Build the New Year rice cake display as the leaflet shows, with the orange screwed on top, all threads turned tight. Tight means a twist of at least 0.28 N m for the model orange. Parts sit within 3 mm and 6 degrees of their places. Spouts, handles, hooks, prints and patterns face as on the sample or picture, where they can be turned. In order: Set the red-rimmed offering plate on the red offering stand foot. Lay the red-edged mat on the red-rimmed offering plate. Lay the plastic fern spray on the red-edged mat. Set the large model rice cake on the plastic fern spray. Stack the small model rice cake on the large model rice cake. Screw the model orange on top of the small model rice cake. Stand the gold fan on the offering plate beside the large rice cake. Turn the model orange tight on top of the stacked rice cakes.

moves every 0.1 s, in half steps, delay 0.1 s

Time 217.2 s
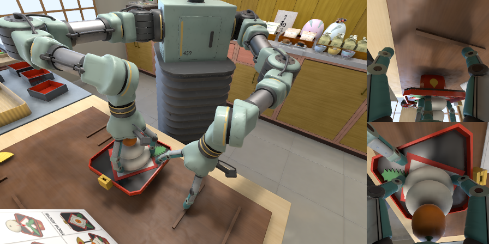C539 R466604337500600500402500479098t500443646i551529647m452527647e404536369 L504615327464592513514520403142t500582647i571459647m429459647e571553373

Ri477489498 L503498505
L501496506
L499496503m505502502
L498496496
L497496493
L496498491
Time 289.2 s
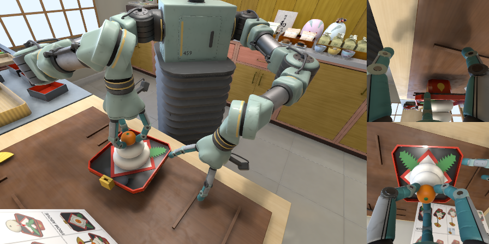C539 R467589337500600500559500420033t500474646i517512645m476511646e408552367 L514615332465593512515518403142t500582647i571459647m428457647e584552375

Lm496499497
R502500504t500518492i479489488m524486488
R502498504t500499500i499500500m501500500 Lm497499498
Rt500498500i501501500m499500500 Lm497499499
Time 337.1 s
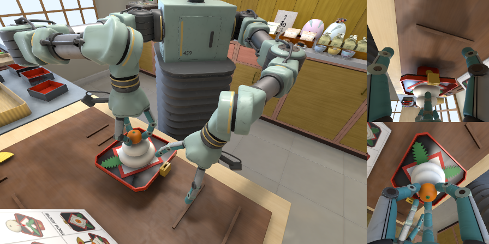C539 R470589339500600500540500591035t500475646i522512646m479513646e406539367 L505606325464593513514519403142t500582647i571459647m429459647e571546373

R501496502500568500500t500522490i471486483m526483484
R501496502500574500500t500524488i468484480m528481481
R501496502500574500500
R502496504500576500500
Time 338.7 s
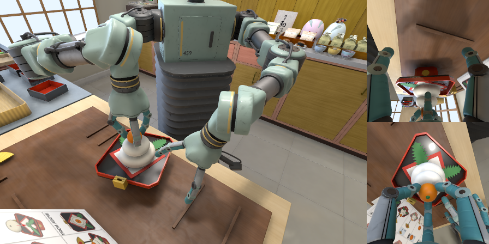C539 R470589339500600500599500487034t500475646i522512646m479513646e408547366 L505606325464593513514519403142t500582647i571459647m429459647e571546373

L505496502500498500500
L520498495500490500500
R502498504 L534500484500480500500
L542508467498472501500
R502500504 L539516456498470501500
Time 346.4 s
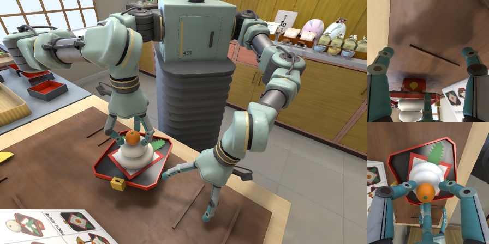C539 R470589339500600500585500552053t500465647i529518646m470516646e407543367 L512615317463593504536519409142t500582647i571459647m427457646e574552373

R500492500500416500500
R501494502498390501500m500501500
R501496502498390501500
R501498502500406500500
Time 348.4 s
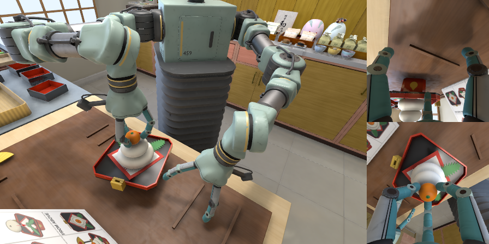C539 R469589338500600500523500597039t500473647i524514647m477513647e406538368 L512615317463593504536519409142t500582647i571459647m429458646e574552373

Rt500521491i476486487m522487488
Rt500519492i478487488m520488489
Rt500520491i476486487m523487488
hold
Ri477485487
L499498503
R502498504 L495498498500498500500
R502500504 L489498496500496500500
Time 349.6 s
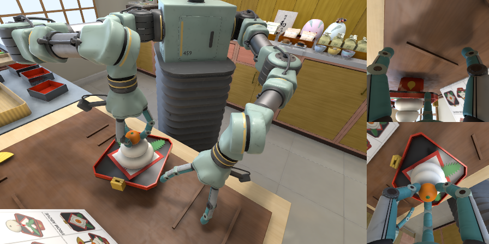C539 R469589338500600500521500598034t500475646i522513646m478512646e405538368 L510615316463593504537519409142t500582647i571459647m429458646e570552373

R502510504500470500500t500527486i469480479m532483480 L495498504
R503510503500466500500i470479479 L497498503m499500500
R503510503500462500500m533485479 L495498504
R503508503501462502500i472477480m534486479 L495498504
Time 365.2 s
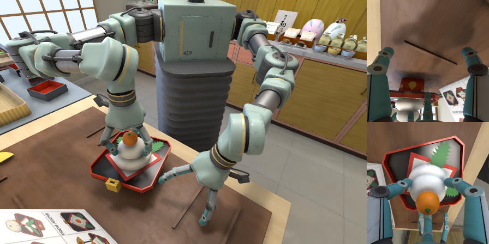C539 R467596337500600500586500552075t500455647i540523647m460523647e405546368 L510615315463593504538519409142t500582647i571459647m429459646e569552373

Ri499500500m501500500
Rt500508499i489494498m510494498
Rt500517497i480489495m520489495
Rt500522494i473485491m527485491
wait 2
L493496499
R502500504 L487496495
R502504504498498501500 L483496497
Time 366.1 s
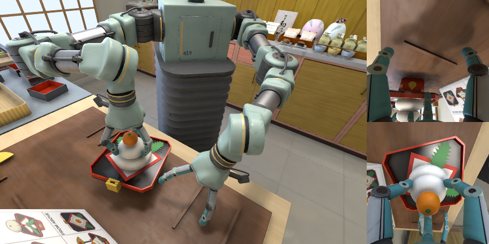C539 R467597337500600500586500552070t500458646i538522646m463522646e405546368 L510615315463593504538519409142t500582647i571459647m429459646e568552373

R501506502498496501500 L487496501
R501506502500490500500 L491496504
R501508502500484500500 L495498504
R501508502500480500500 L495498504
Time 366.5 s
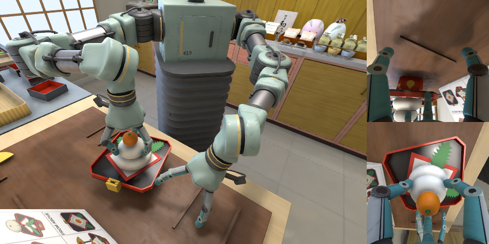C539 R467597337500600500585500553070t500458646i537522646m462521646e405547368 L507615314463593504538519409142t500582647i571459647m429459647e564551373

R503508501500478500500i476484492 L495498504
R503508501500478500500 L495498504
R503506501500480500500i478483493m528488492 Lm497498499
R503506501501484502500 Lm495498498
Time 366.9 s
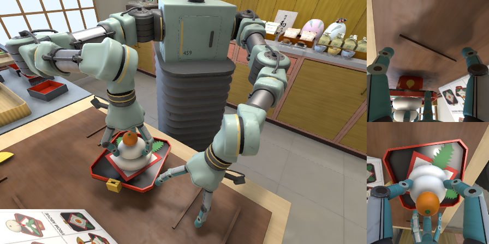C539 R467597337500600500579500561070t500458646i536523646m461520646e405546368 L507615314462593504537519409142t500582647i571459647m432461648e563551373

Lm494497498
Ri478482493m528489492 Lm493497497
hold
R503506503500496500500 Lm492496497
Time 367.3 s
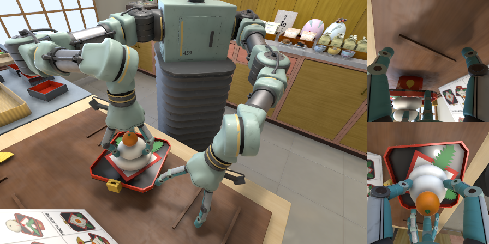C539 R467597337500600500576500566070t500457646i536522646m461520646e405546368 L507615314462593504537519409142t500582647i571459647m433461648e563551373

Rm529490492 Lm491496496
R503506503500492500500
R503506503500486500500 Lm490495496
R502506504500478500500 Lm490495495
R502506504500472500500 L496498506m489495495
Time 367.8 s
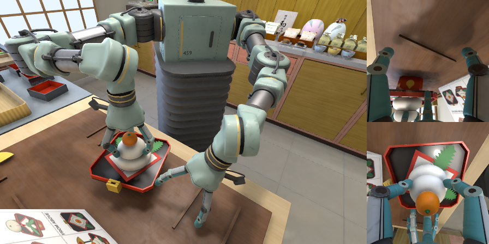C539 R467597336500600500574500567070t500457646i537521646m462520646e405546368 L507615314462593504537519409142t500582647i571459647m432460648e563551373

R503506503500466500500
R503506503500464500500 Lm489495494
R503508503500464500500i479482493m529491492 Lm488495494
R503508503500468500500
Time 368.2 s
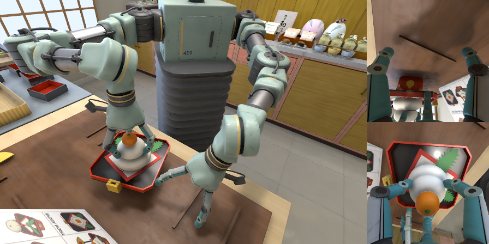C539 R467597336500600500564500577070t500457646i536522646m461520646e405545369 L507615314463593504537519409142t500582647i571459647m432460648e563551373

R503506503501474502500 Lm487495494
R505506502501480502500i480480493m530493492 Lm486495493
Lm485495493
R506508504500490500500
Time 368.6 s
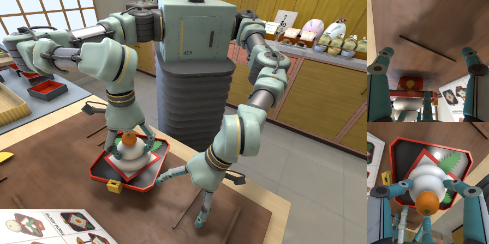C539 R467597336500600500555500584070t500457646i536522646m461519646e405544369 L507615314463593504537519409142t500582647i571459647m432459648e563552373

Lm484495493
Lm483495492
hold
R506506504500490500500m530495492 Lm482495492
R506506504500484500500 Lm482495491
R506506504500476500500 Lm481495491
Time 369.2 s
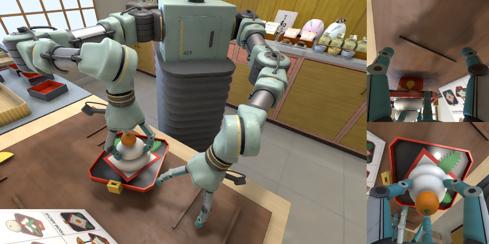C539 R467597336500600500554501584070t500457646i537521646m462519646e405544369 L507615314463593504537519409142t500582647i571459647m432459648e563552373

R506506504500466500500i480480493
R507506506500458500500 Lm481495490
R507506506500452500500i481478492m531497492 Lm480495490
R507506506500448500500 Lm480495489
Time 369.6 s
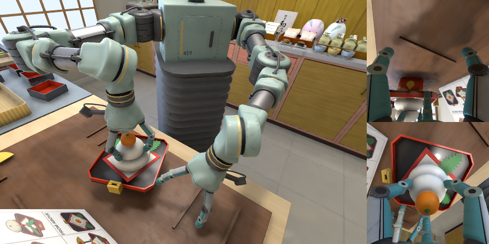C539 R467597336500600499545501589070t500457646i536523646m461518646e404543369 L507615314463593504537519409142t500582647i571459647m431459648e563552373

R507506506502446499500i481477492m531499492 Lm480495489
R507506506502446499500 Lm480495489
R507506506500446500500
R507506506500446500500i480476492 Lm480494489
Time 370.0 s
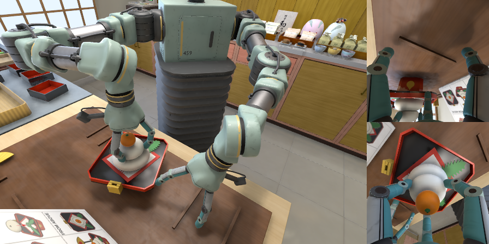C539 R466597336500600500523500597070t500456646i537522646m463519646e404542369 L507615314463593504537518409142t500582647i571459647m430460647e563552373

R507506506500448500500
R506506504500448500500
R506506504500448500500m528500493
R506506504500452500500 Lm481493489
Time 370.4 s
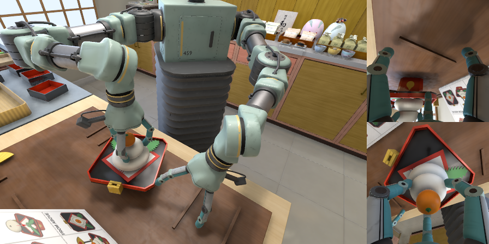C539 R467597336500600499500501600070t500457646i539522646m464519646e404541369 L507615314463593504537518409142t500582647i571459647m429460646e563552373

R506506504500458500500
R506506504502464499500i478475491
Lm482492490
R506506504500482500500
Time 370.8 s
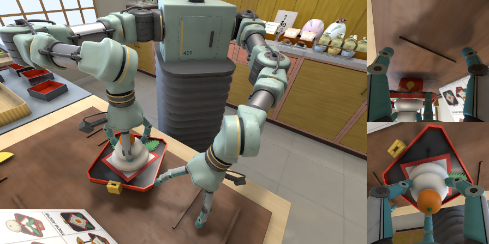C539 R467597336499600500480500598070t500458646i542522646m466521646e404540369 L507615314463593504537518409142t500582647i571459647m427460646e563552373

Rm523495493 Lm484492491
Ri473478492m521493494
R504506505 Lm487491492
Ri471481492m518491495 Lm488491492
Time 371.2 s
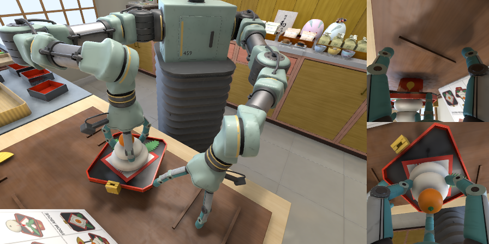C539 R467597336499600499475500597070t500459646i545519646m470524645e405539368 L507615313463593503538518409142t500582647i571459647m424460645e563552373

Lm490491493
R504506505501490497500i469483492m516489495 Lm491492493
R504504505501484497500 Lm492492494
R504504505501474497500 Lm493491494
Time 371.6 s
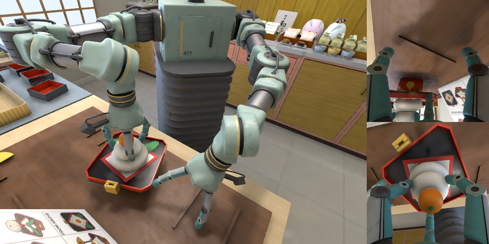C539 R467597336499600499473500596070t500459646i546519646m471524645e405539368 L507615313463593503538518409142t500582647i571459647m423460645e563552373

R504504505502464499500i469483492m517489495 Lm494491495
R504504505500456500500 Lm495491495
R505504506500450500500 Lm496491495
R505504506499446498500 Lm496492495
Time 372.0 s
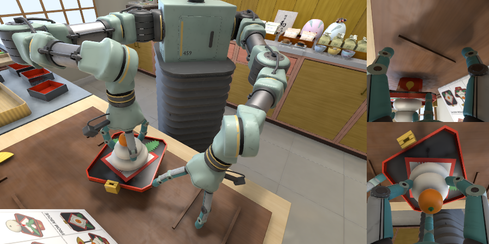C539 R467597336499600500459500591070t500459646i543522646m468523646e405539369 L507615313463593503538519410142t500582647i571459647m425459645e563551373

R505504506501444497500 Lm496492496
R505504506502442499500
R505506506500442500500
R505506506500442500500i473477491m522492494 Lm492495496
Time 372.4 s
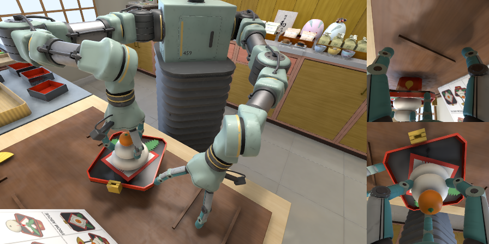C539 R466597337500600500436500577070t500459646i540525646m465521646e404537369 L507615313462593503538519409142t500582647i571459647m430457646e563551373

R503506507499442498500
R503504507499440498500t501518496i475477492 Lm491496496
R503506507500440500500 Lm490497496
R503506507500440500500t501518496i476476491m523493494
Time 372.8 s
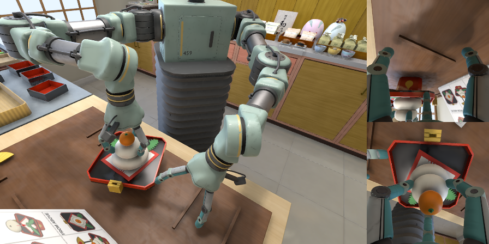C539 R466597337500600500417500556070t500460646i539526646m464521646e404536369 L507614313462592504538519409142t500582647i571459647m431456646e563551373

R503506507500442500500i475475491 Lm490498496
R503506505502442499500 Lm490499496
R503506505502442499500 Lm490499496
R503506505500442500500t501517495i476475491m522494494 Lm490500496
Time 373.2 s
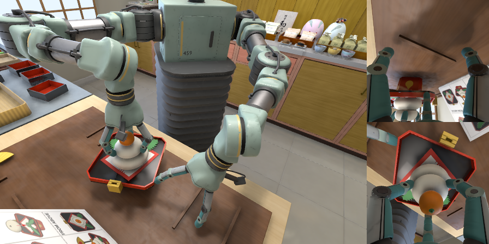C539 R466597337500600499404500530070t500460646i539526646m464522646e404535370 L507615314462592504537519409142t500582647i571459647m430456646e563552373

R503506505500442500500
R503506505500446500500 Lm490500496
R502506504502454499500
R502504504500466500500t501517496i477473491m524495495 Lm489499496
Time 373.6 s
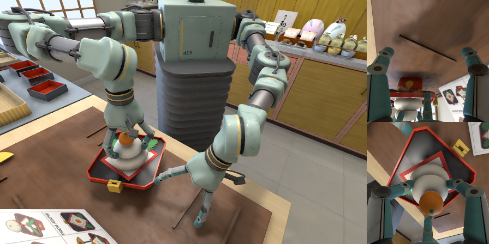C539 R466597338500600499400500502070t500461646i538527646m463522646e403534370 L507615314462592504537519409142t500582647i571459647m430458646e563552373

Lm490499496
R502506504500488500500
R503506503
hold
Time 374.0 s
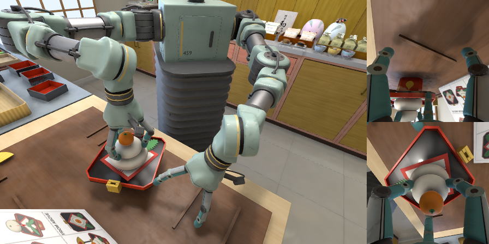C539 R465597338500600499401500489070t500461646i540524646m465524646e403533370 L506615314462593504537519409142t500582647i571459647m427460646e563552373

Lm493497497
Rt501517496i474477492m520493495 Lm494496497
hold
Rt501516496i473480492m518492495 Lm496495497
